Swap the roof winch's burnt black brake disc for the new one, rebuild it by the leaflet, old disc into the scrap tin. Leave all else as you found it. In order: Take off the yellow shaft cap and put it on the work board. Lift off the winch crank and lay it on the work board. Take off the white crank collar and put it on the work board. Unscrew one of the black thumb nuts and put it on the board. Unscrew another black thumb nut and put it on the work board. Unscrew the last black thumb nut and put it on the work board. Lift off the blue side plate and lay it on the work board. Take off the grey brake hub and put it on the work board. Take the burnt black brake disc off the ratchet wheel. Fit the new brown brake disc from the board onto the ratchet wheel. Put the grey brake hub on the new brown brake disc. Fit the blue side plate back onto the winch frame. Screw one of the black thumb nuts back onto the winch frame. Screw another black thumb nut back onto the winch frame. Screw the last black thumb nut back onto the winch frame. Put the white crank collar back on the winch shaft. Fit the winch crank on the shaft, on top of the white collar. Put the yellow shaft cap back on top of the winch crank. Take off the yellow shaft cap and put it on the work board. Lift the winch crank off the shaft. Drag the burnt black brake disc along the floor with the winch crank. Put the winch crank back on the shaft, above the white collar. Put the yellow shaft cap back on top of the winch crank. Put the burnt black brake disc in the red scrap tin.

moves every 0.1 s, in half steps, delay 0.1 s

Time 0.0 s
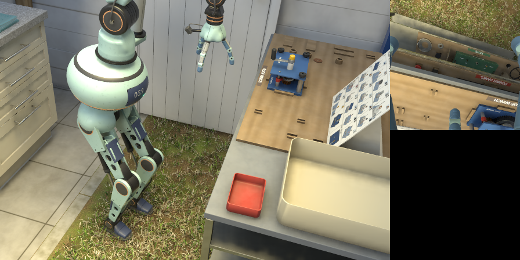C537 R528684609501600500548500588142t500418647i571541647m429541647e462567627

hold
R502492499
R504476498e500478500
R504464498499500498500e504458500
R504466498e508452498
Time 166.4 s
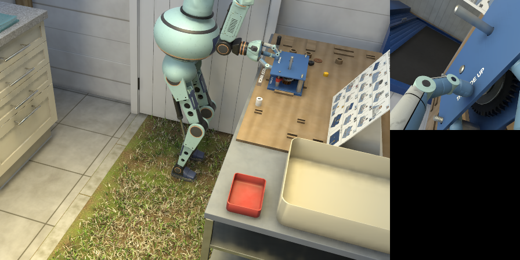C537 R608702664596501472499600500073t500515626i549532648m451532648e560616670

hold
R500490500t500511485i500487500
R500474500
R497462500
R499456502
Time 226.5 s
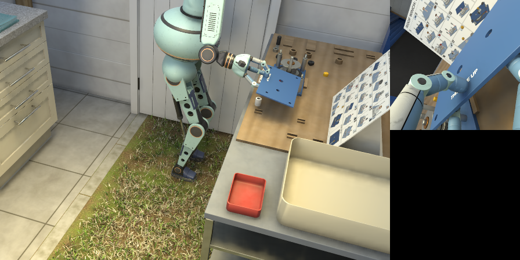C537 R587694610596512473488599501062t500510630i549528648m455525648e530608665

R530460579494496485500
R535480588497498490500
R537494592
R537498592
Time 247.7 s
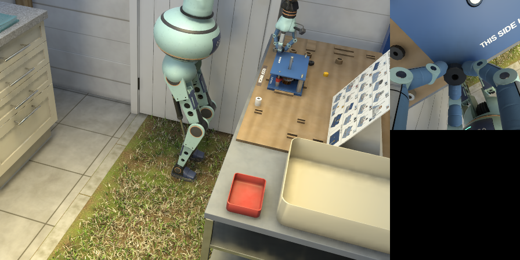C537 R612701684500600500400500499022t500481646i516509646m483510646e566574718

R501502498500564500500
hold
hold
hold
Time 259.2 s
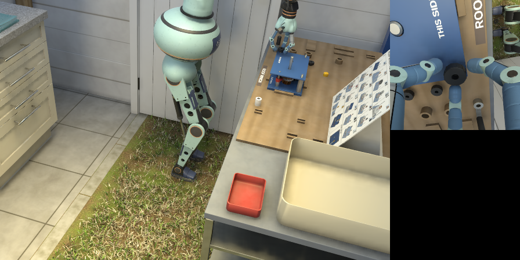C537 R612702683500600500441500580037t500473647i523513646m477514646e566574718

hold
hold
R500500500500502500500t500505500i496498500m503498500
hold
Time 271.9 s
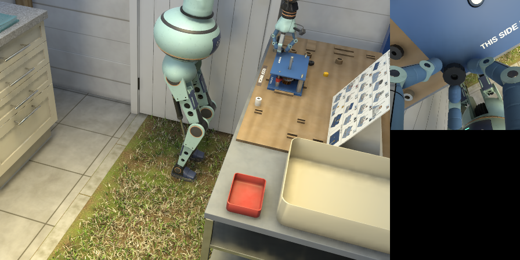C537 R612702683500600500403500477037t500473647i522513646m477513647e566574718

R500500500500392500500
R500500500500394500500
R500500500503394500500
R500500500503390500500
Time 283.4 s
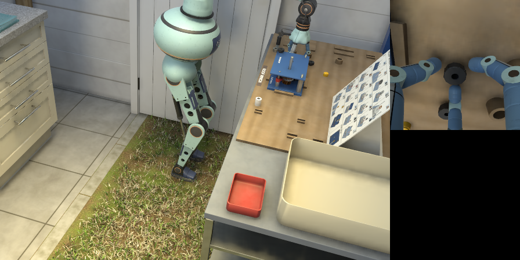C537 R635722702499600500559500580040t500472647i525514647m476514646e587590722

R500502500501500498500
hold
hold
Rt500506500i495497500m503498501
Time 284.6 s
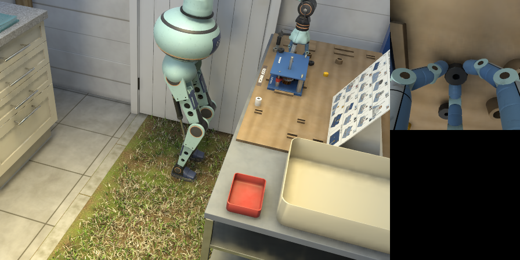C537 R635722702500600500560500580024t500481648i518510648m482510648e587590722

Rt500516491i480489488m520489488
Rt500515492
Rt500514493m519490489
hold
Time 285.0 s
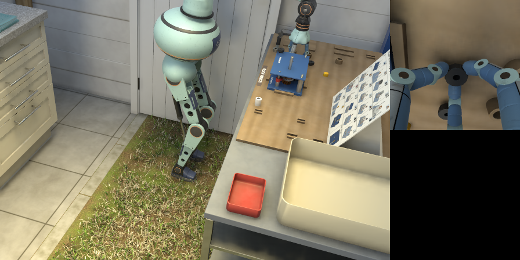C537 R635722702500600500559500580021t500483646i517510647m483509646e587590722

hold
R500478500
R500454500500496500500
R501432498500474500500
R499420494500448500500
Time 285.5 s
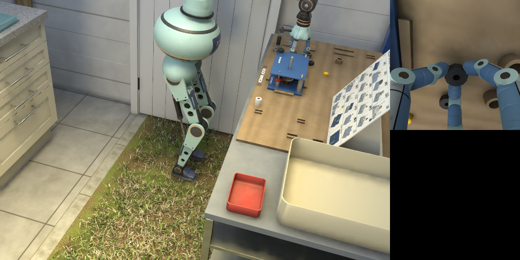C537 R635716702500600500557500582021t500483646i517510647m483509646e585587723

R503414477500424500500
R506420459500410500500
R509430439500404500500
R510442425502404501500i481488488m520491489
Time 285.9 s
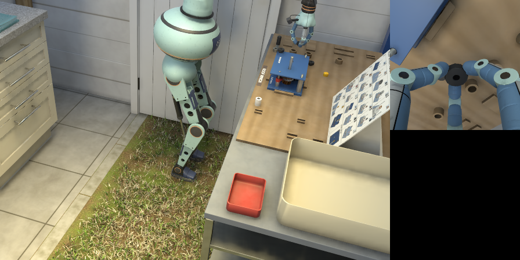C537 R636698696501600500501500600021t500483646i517510647m483509646e577579724

R511456420502410501500
R510466425500418500500
R508478441498438499500
R505486461498458499500
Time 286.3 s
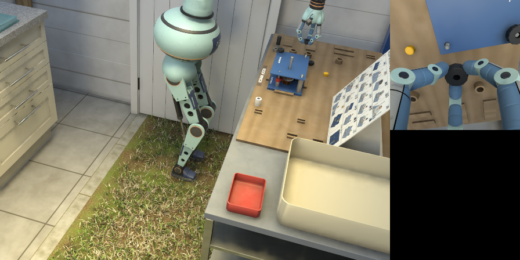C537 R639688679500600501441499581021t500483646i517510647m484510646e575580718

R502492481500478500500
hold
hold
hold
R503522500
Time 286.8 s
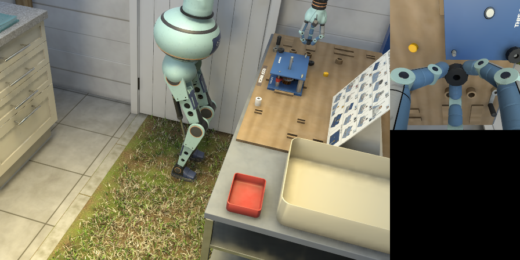C537 R639687676500600501430499572021t500483646i517510647m484510646e575581716

R504544498
R504552498497500500500
R503548500
R502534501
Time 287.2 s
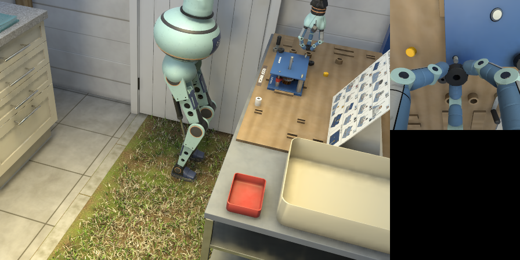C537 R640695675500600500430500572021t500483646i517510647m484510646e578584714

R500524500
R500516500
R500516500
R500510500
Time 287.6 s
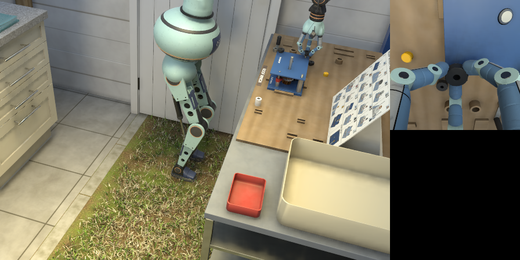C537 R640700675500600499430500572021t500483646i517510646m484510646e580587713

hold
hold
R500502500500512500500
R500502500500526500500
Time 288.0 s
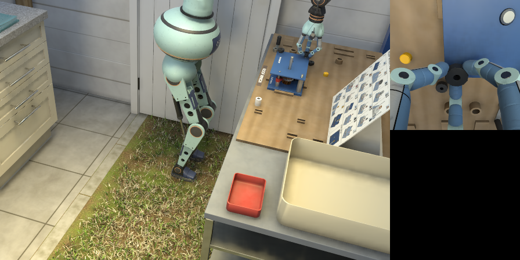C537 R640701675500600499430501572021t500483646i517510646m484510646e580587713

R500502500500542500500
R500502500500560500500i479490489m517489490
R500502500500582500500
R500502500500598500500
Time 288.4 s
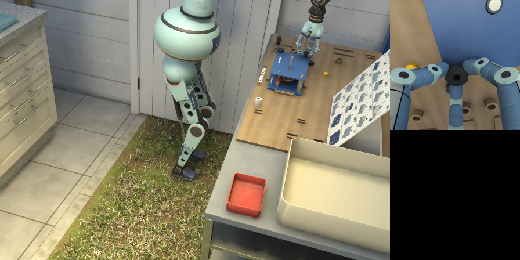C537 R640701675500600499455501589021t500483646i518509646m485511646e580587713

R502502501500604500500
R502502501500606500500
R502502501500606500500
R503502500500606500500
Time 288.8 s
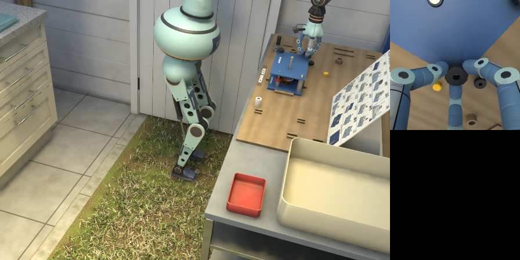C537 R639701675500600500528500596021t500483646i518509646m484510646e580587713

R504502501500606500500
R504502501500606500500
R504502501498606499500t501514493i478492488m516491491
R504502501498606499500
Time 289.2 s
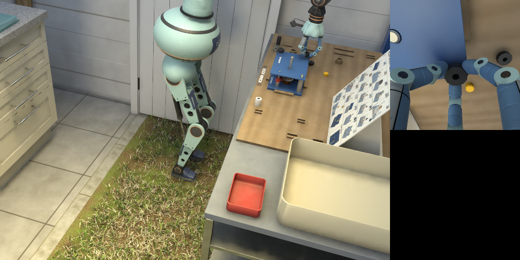C537 R639702675500600500588500548021t500482646i518508646m485509646e580587713

R504502501500608500500
R506502499500606500500
R506502499500606500500
R506502499498604499500
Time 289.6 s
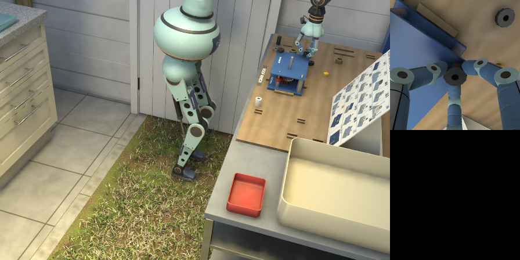C537 R639702675500600500598500481021t500481646i517508646m484508646e580587713

R504502498498606499500
R504502498498606499500t501516493i480492490m518493491
R504502498500606500500
R504502498500606500500
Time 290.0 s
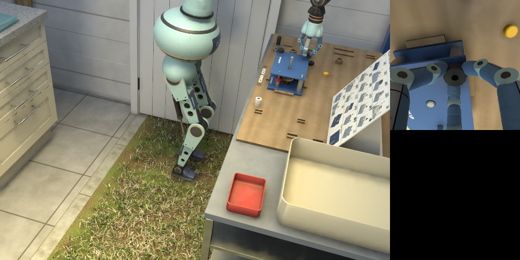C537 R639702676500600500548500412021t500481646i516509646m483508646e580587713

R505502496498606499500
R504502498498606499500
R502502497498606499500t501515493i482490490m520492490
R502502497499604502500
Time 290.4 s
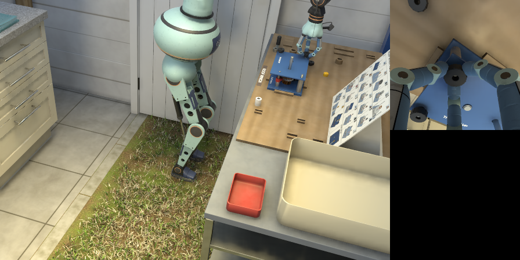C537 R639702676500600500481500402021t500482646i516510646m482509646e580587713

R502502497499606502500
R502502497498606499500
R502502497498608499500
R502502497500606500500
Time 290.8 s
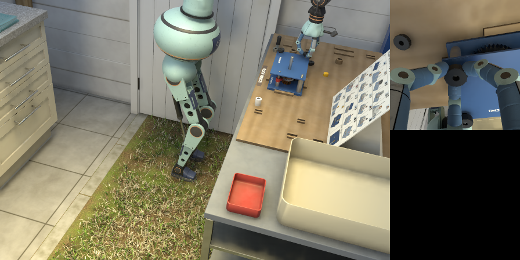C537 R639702676500600500417500444021t500482646i516510646m483509646e580587713

R501502498500604500500
R501502498499598502500
R501502498499562502500
R501502498500522500500
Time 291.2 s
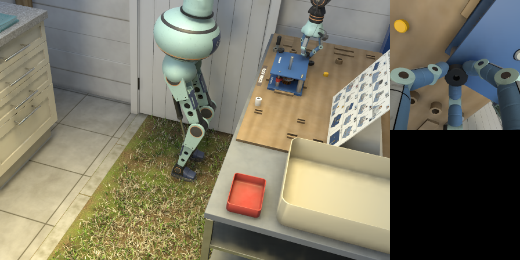C537 R640702676500600500404500527021t500483646i517510646m483510646e580587713

hold
hold
R500500500t500507497i490494495m510495495
R500498500500498500500t500499500i499500500m501500500
R498498499500492500500t500498500i502501500m498501500
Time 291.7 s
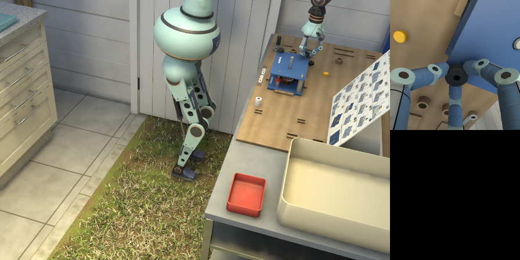C537 R640702675500600500407500536022t500483646i517510646m483510646e580587713

R497498500500480500500t500496500i503502500m497502500
R497498500500446500500t500493500i505503500m495503500
R498500499500410500500t500493500m495503500
R500500500500392500500i503501500m497502500
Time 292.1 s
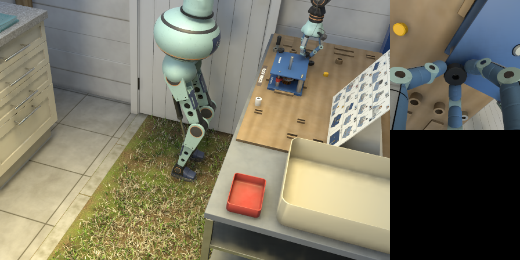C537 R639701676500600500401500517030t500478646i520512646m480512647e580587713

R500500500501390498500t500498500m499500500
R500500500501390498500
R500500500500390500500
R500500500500390500500
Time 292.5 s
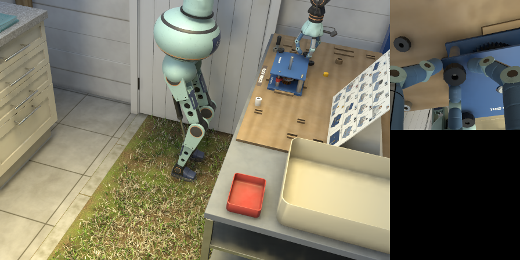C537 R639701675501600500421500439037t500473646i523513646m477513647e580587713

R500500500502388501500
R500500500502388501500
R500500500501390498500
R500500500501388498500
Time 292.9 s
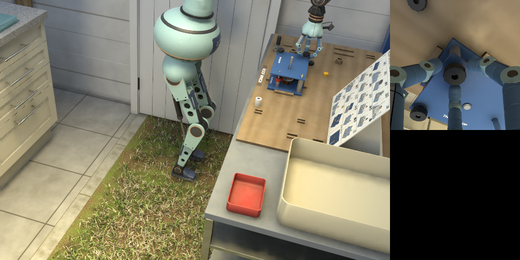C537 R639701675500600500491500400037t500473646i523513646m477513647e580587713

R498500499500388500500
R500500500500388500500
R500500500502390501500
R500500500502390501500
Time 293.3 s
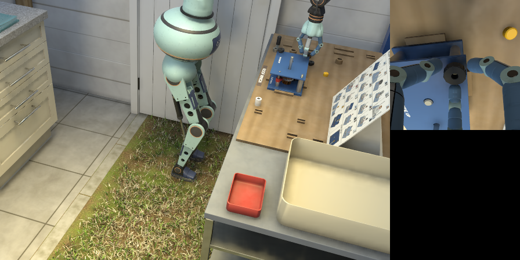C537 R639701675500600500568500427037t500473646i523513646m477513647e580587713

R500500500500390500500
R500500500501390498500
R500500500501390498500
R500500500500388500500
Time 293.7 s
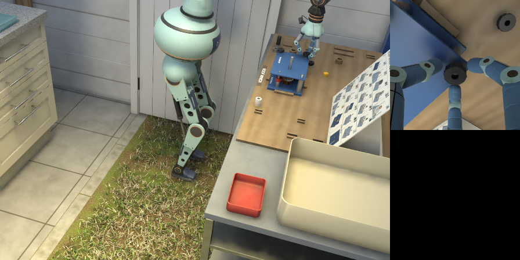C537 R639701676500600500600500500037t500473646i523513646m477513647e580587713

R500500500500390500500
R500500500500390500500
R500500500500388500500
R500500500500388500500
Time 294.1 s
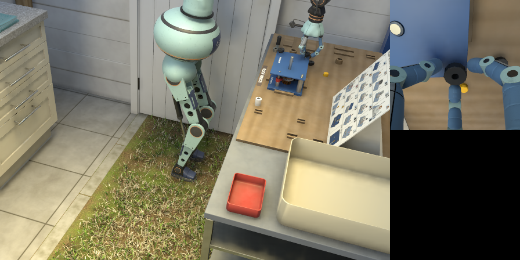C537 R639701675500600500567500574037t500473646i523513646m477513647e580587713

R500500500500390500500
R500500500500390500500
R500500500500390500500
R500500500500390500500
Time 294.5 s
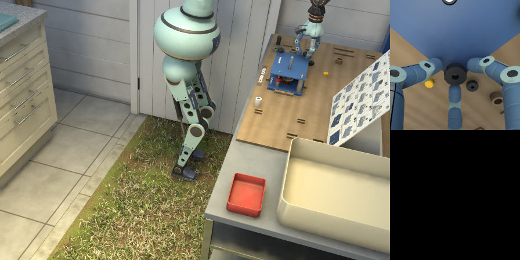C537 R639701675500600500490500599037t500473646i523513646m477513647e580587713

R500500500502396501500
R500500500502434501500
hold
hold
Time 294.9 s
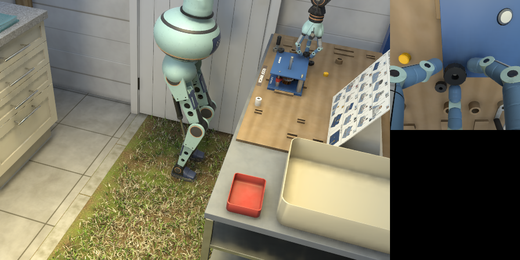C537 R639701675499600500429500570037t500473646i523513646m477513647e580587713

R500500500500500500500
hold
Rt500504500i496498500m505498500
hold
Rt500504500i496498500m505497500
R500500500500504500500t500504500i496498500m505497500
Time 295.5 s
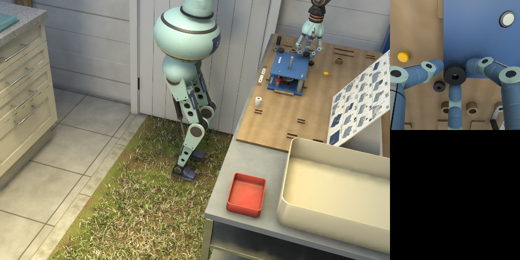C537 R639701675499600500428500569031t500476646i521512647m480512647e580587713

R500500500500506500500t500504500i496498500m505497500
R500500500498514499500t500504500i496498500m500500499
R500500500498528499500t500504500i500500499m500500499
R500502500500560500500t500503499i494497498m507495497
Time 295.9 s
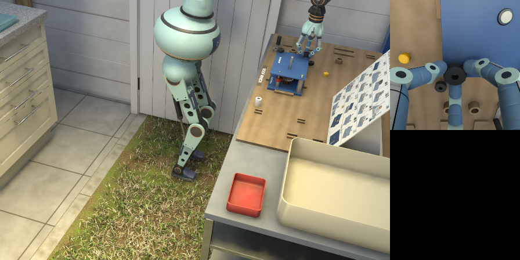C537 R639701675500600500432500573025t500480647i518510647m483511648e580587713

R500502500500594500500t500506497i490495495m512492495
R500500500500608500500t500507496i488494494m513491494
R500500500500608500500t500508496i487494494m513491494
R500500500499610502500t500509496i486494493m513491493
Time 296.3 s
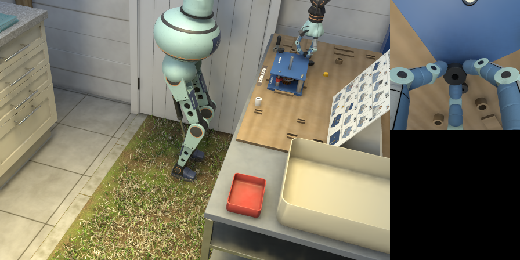C537 R639701676500600500486500599023t500481646i518509646m484510647e580587713

R500500500499610502500i485494493m514490493
R500500500500612500500
R498500499498610499500t500510496
R498500499499608502500
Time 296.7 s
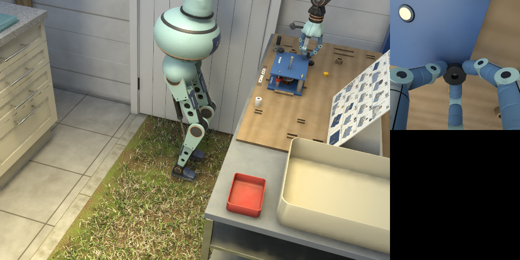C537 R639701676500600500555500584022t500481646i517509646m484510647e580587713

R500500500499610502500
R500500500500610500500
R500500500500610500500
R500500500500610500500
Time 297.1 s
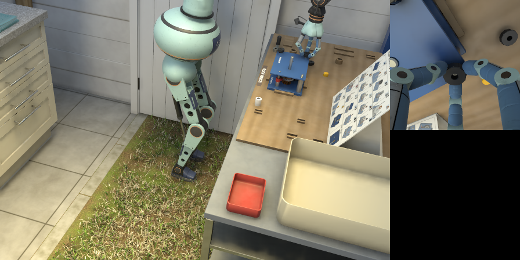C537 R639701676500600500600500507022t500481646i517509646m484510647e580587713

R500500500499610502500
R500500500499608502500
R500500500500610500500
R500500500498610499500
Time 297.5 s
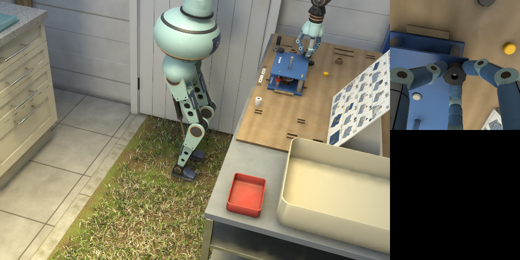C537 R639702676499600500573501432022t500481646i517509646m484510647e580587713

R500500500498610499500
R500500500500610500500
R500500500500610500500t500510495m513489492
R500500500499610502500
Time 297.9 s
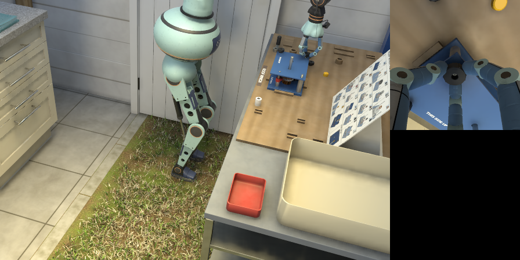C537 R639702676500600500500500400022t500481646i517509646m484510647e580587713

R500500500499610502500
R500500500500610500500
R500500500498610499500
R500500500497610500500
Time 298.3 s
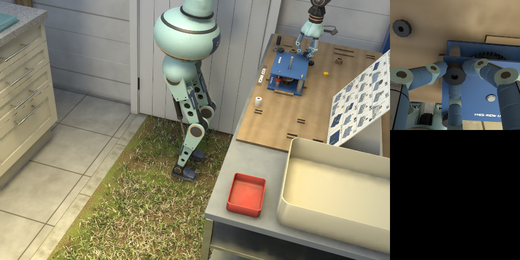C537 R639702675500600501426500433022t500481646i517509646m484509647e580587713

R500500500499610502500
R500500500500608500500i487495494
R500500500498602499500
R500500500499564502500
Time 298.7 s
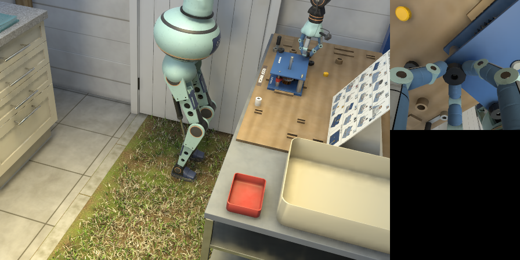C537 R639702676500600500400500508022t500481646i517509646m484509647e580587713

R501500498500522500500
R501500498500504500500
hold
hold
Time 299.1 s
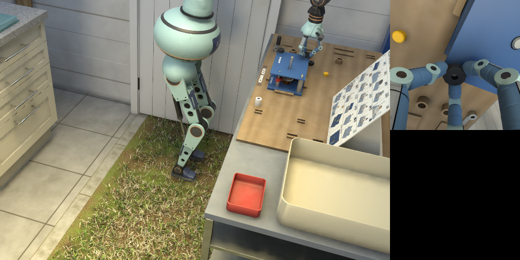C537 R639702675500600500407500536022t500481646i516510646m483509647e580587713

hold
hold
R500500500500498500500t500505498i494497497m507495497
R500500500500496500500t500501500i499500500m501500500
R500500500500492500500t500498500i502501500m498501500
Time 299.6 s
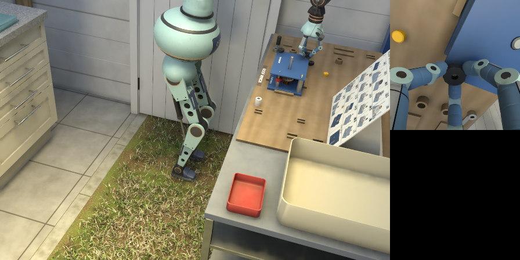C537 R639702675500600500407500536023t500481646i517510646m483510647e580587713

R500500500500482500500t500496500i503502500m497502500
R500500500500448500500t500494500i505503500m494503500
R500500500500410500500t500494500i505502500m495503499
R500500500501394498500t500497500m497502499
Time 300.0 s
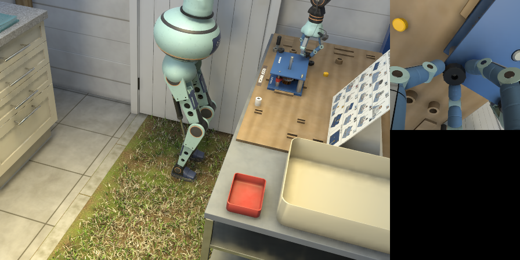C537 R639702675500600500400500508033t500476646i520512646m479512647e580587713

R500500500501388498500
R500500500500388500500
R500500500500388500500
R500500500503390500500
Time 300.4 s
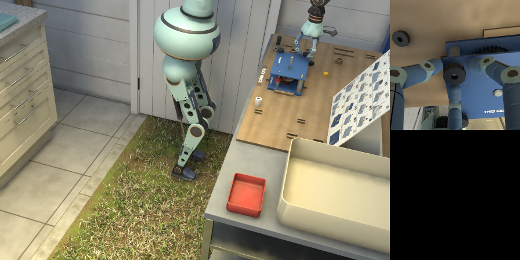C537 R639702675500600500421500439037t500474646i523513646m477513646e580587713

R500500500503388500500
R500502500500392500500
R500500500500390500500
R500500500502388501500
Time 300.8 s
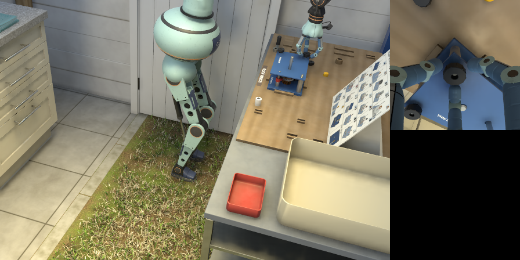C537 R639702675500600500502500400037t500474646i523513646m477513646e580587713

R500500500503390500500
R500500500501390498500
R500500500500390500500
R500500500500390500500
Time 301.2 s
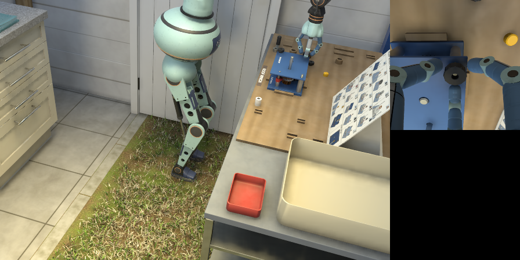C537 R639702675500600500575500434037t500474646i523513646m477513646e580587713

R500500500502388501500
R500500500502390501500
R502500501501388498500
R500500500501390498500
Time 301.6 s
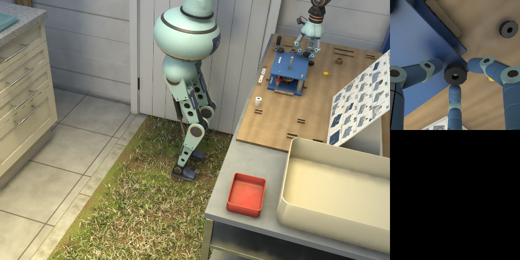C537 R639702676499600500599501511037t500474646i523513646m477513646e580587713

R500500500500390500500
R500500500500390500500
R500500500502390501500
R500500500502390501500
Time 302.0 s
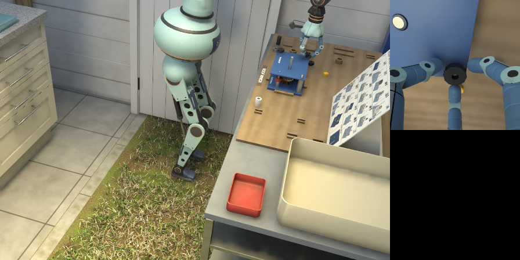C537 R639702676500600500558500581037t500474646i523513646m477513646e580587713

R500500500501390498500
R500500500501390498500
R500500500500388500500
R500500500500390500500
